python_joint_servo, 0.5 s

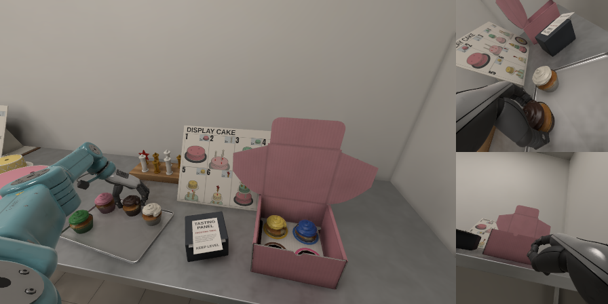R joints -2 28 -41 108 36 9 7, 384 -10 867, 42 75 -51, 69 10 71, 0, tips 33 78 95, 29 110 121, 5 40 64. L joints 48 71 -36 24 112 -79 -91, 362 693 895, -6 2 -100, -85 52 6, 58, tips 15 -10 124, 21 -83 125, 4 -83 125. Torso joints 323. Base. Head 39 28. Camera 133 58 1408, 69 56 -46, 63 -77 0
right.servo_j([-0.042, 0.480, -0.713, 1.890, 0.630, 0.151, 0.118])
right.gripper.move(0.000)
right.move_thumb(0.033, 0.078, 0.095)
right.move_index(0.029, 0.110, 0.121)
right.move_middle(0.005, 0.040, 0.064)
left.servo_j([0.830, 1.240, -0.622, 0.412, 1.953, -1.383, -1.585])
left.gripper.move(0.058)
left.move_thumb(0.015, -0.010, 0.124)
left.move_index(0.021, -0.083, 0.125)
left.move_middle(0.004, -0.083, 0.125)
torso.move(0.323)
base.move(0.000, 0.000, 0.000)
head.move(0.685, 0.483)

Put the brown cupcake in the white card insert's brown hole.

right.servo_j([-0.042, 0.481, -0.714, 1.890, 0.630, 0.151, 0.118])
left.servo_j([0.735, 1.528, -0.706, 0.966, 2.143, -1.265, -1.232])
left.gripper.move(0.043)
left.move_thumb(0.015, -0.014, 0.124)
left.move_index(0.021, -0.080, 0.125)
